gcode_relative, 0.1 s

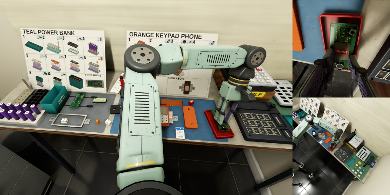R 607 -286 850, -32 7 -94, 14 -98 -12, 28. Base. Head 4 45. Camera 237 5 1320, 70 5 -71, 6 -100 0

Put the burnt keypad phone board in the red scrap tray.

G91 G1 X-1.0 Y0.3 Z-2.2 A0.0 B0.0 C0.0 S25.5
